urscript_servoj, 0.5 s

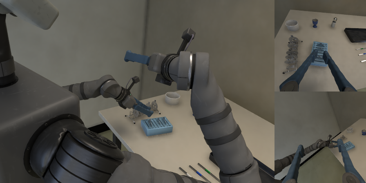R joints 52 42 -12 142 -125 89 16, 421 -79 464, 49 82 -29, 75 -57 -34, 124. L joints 42 32 -50 103 -165 67 5, 663 70 114, 68 -41 -61, -52 -85 0, 20. Camera -156 -492 732, 70 54 -46, 64 -77 7
servoj([0.9017, 0.7287, -0.2088, 2.4792, -2.1779, 1.5459, 0.2718]) # right
rq_move(0) # right
servoj([0.7417, 0.5513, -0.8678, 1.8026, -2.8713, 1.1711, 0.0804]) # left
rq_move(213) # left

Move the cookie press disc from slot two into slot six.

servoj([0.9002, 0.7284, -0.2075, 2.4788, -2.1767, 1.5450, 0.2707]) # right
servoj([0.7609, 0.5520, -0.9032, 1.7755, -2.8640, 1.1428, 0.1076]) # left
